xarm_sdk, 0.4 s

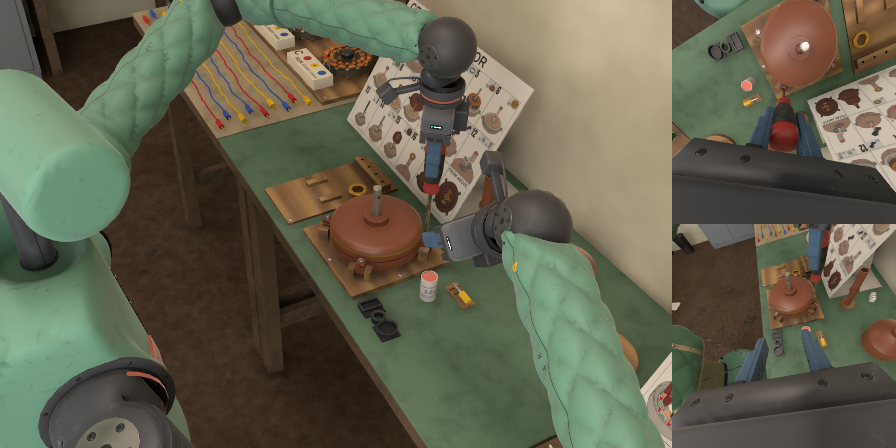R 576 -97 244, 2 77 -64, 100 -2 0, 46. L 676 88 213, -1 1 -100, 63 78 0, 29. Camera 59 -757 963, 35 68 -65, 89 -46 -1
right.set_servo_cartesian([576.5, -96.5, 243.7, -179.8, -50.1, 88.6])
right.set_gripper_position(359)
left.set_servo_cartesian([676.1, 88.2, 212.8, 179.8, -1.0, 141.3])
left.set_gripper_position(223)

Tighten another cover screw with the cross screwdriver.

right.set_servo_cartesian([575.5, -97.1, 244.3, -179.9, -50.2, 88.7])
left.set_servo_cartesian([675.5, 87.5, 216.5, 180.0, 0.0, 189.6])
left.set_gripper_position(0)
